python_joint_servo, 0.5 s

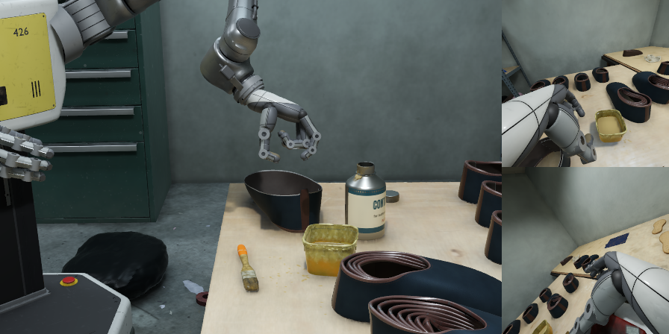R joints 25 57 -6 117 -122 47 -92, 626 -197 297, 37 86 -35, 92 -39 3, 104, tips 9 -10 133, 25 112 135, 7 113 135, -11 113 131. L joints 110 62 -121 103 -125 53 -40, 700 271 181, 38 -26 -89, -65 -76 -5, 22, tips 15 -25 122, 17 -79 123, 6 -47 81, -11 -43 72. Torso joints 467. Camera 1698 -729 644, -70 63 -32, 68 74 -3
right.servo_j([0.440, 0.998, -0.097, 2.048, -2.132, 0.817, -1.607])
right.gripper.move(0.104)
right.move_thumb(0.009, -0.010, 0.133)
right.move_index(0.025, 0.112, 0.135)
right.move_middle(0.007, 0.113, 0.135)
right.move_ring(-0.011, 0.113, 0.131)
left.servo_j([1.928, 1.090, -2.105, 1.804, -2.183, 0.929, -0.691])
left.gripper.move(0.022)
left.move_thumb(0.015, -0.025, 0.122)
left.move_index(0.017, -0.079, 0.123)
left.move_middle(0.006, -0.047, 0.081)
left.move_ring(-0.011, -0.043, 0.072)
torso.move(0.467)

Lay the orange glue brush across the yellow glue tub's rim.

right.servo_j([0.439, 0.999, -0.096, 2.049, -2.130, 0.816, -1.607])
left.servo_j([1.829, 0.682, -2.057, 1.608, -2.010, 1.242, -0.606])
left.gripper.move(0.023)
left.move_thumb(0.015, -0.023, 0.122)
left.move_index(0.017, -0.077, 0.124)
left.move_middle(0.006, -0.047, 0.080)
left.move_ring(-0.011, -0.044, 0.071)
